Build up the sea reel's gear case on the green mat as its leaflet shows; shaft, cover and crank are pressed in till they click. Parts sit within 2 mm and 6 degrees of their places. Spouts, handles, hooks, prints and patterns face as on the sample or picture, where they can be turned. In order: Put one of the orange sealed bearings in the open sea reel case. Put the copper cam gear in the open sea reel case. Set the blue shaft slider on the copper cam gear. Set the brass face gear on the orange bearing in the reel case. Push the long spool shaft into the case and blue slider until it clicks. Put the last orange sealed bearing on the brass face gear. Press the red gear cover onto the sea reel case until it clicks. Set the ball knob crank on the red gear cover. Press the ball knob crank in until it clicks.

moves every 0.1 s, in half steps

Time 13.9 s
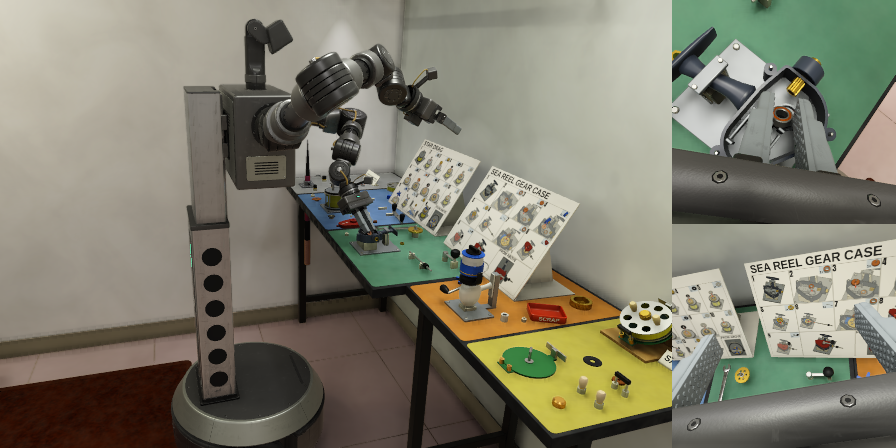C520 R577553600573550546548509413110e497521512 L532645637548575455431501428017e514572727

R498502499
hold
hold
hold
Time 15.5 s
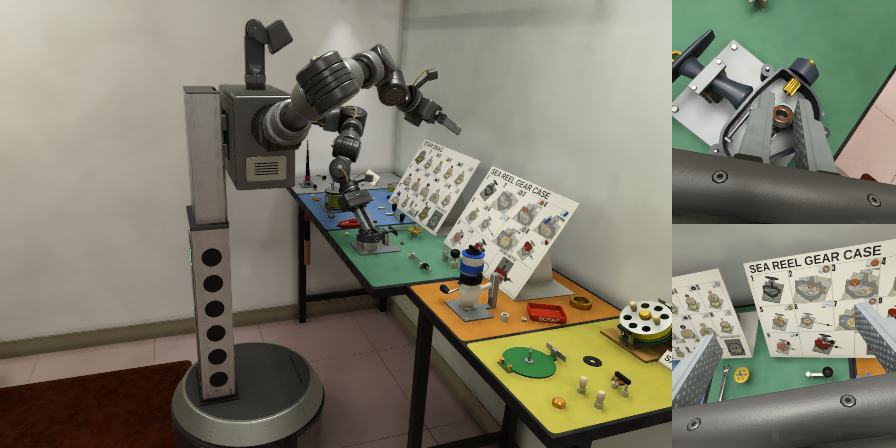C520 R577553600573550546548509413110e497520513 L532643636546576455430499428017e515570728

L496500499
hold
hold
hold
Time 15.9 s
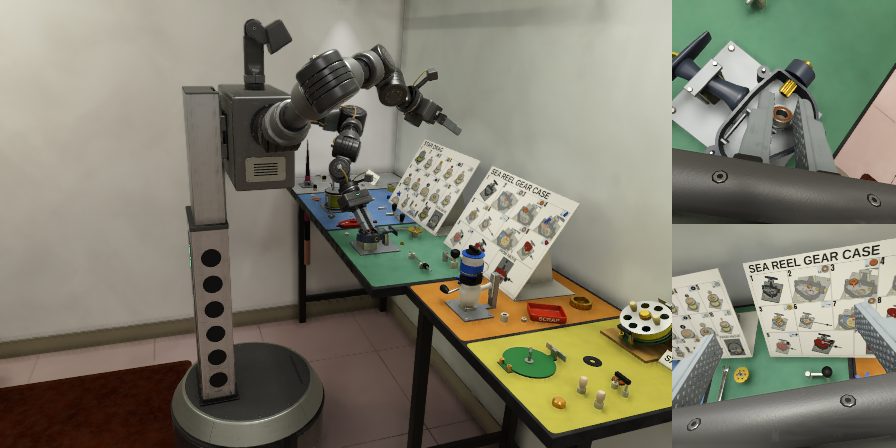C520 R577553599573550546548510413110e497519513 L532643636546576455430500428017e514570728

L498490506
L497476510
L491464525
L485462548
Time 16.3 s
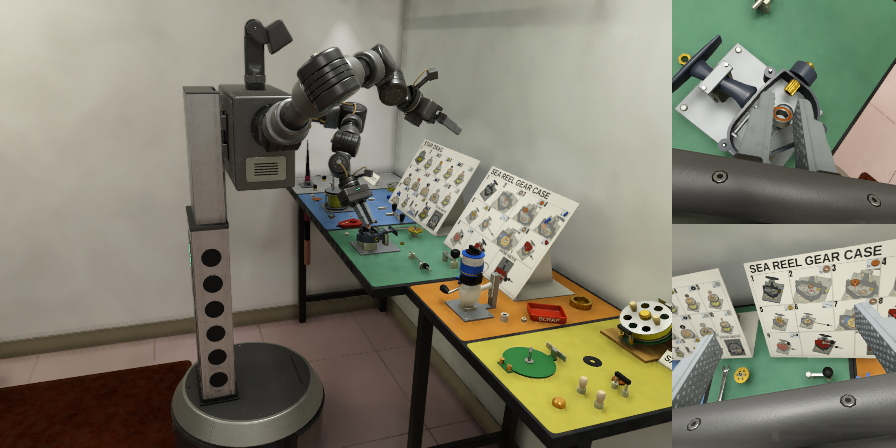C520 R577553600573550546548509413110e498518514 L531638639546576454430499428017e515567730

L475476578
L472500596
L473534594
L479558577
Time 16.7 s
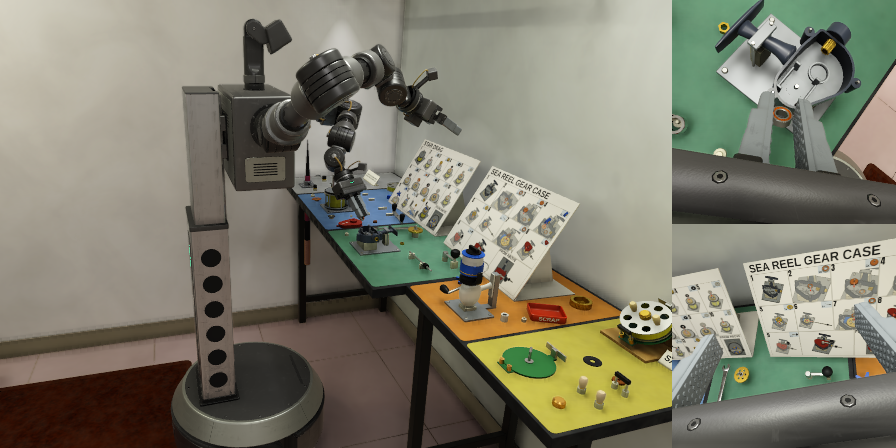C520 R577553599573550546549509413110e498518514 L527639655546576455430500428017e511567746

L487566548500500500500
L492560521e483552516
L496540501e495532497
L498520493e498516491
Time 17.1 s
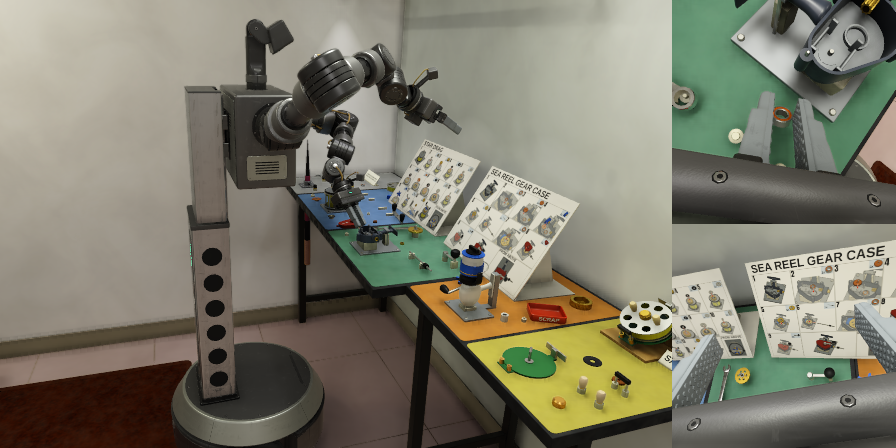C520 R577553602573551546548509413110e497520513 L526649661546576454430499428017e506578753

hold
L496500493
hold
hold
